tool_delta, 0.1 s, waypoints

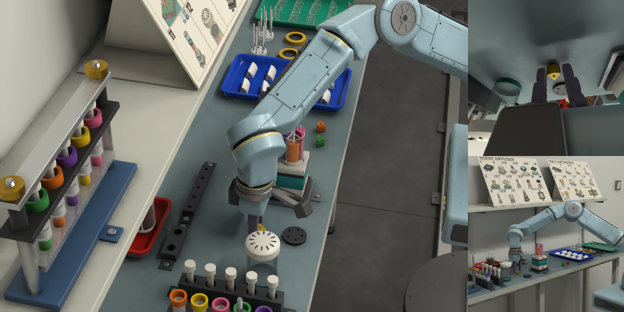R 33 973 994, 0 100 -1, 27 1 96, 24. Camera 1001, 0 63 78, 100 0 0

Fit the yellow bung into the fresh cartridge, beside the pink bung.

R501499500500500500500
